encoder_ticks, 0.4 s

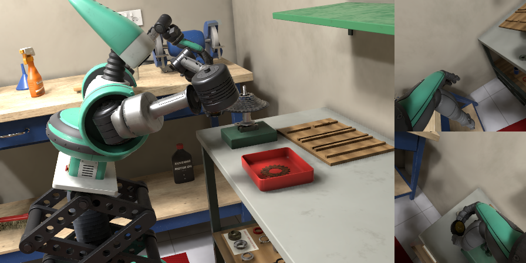R joints 128 32 -85 128 74 -84 79, 441 26 892, 0 0 -100, 94 33 0, 34, tips 15 22 124, 24 71 125, 6 71 125, -10 42 56, -22 42 51. L joints 81 82 -19 129 87 -98 42, 453 298 985, 0 -1 -100, -100 0 0, 96, tips 15 12 123, 21 -106 124, 4 -106 125, -13 -107 122, -28 -104 102. Torso joints 91. Base. Camera 109 -1364 1315, 18 93 -32, 97 -22 -12
3499,2415,1078,3507,2887,1094,2945,34,15,22,124,24,71,125,6,71,125,-10,42,56,-22,42,51,2969,2983,1828,3519,3043,937,2529,96,15,12,123,21,-106,124,4,-106,125,-13,-107,122,-28,-104,102,91,0,0,2048

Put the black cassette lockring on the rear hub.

3584,2408,1183,3405,3033,1027,2845,18,17,43,119,22,60,123,6,62,122,-11,42,56,-21,41,52,2983,2985,1816,3518,3045,937,2529,96,15,12,123,21,-106,124,4,-106,125,-13,-107,122,-28,-104,102,91,0,0,2048
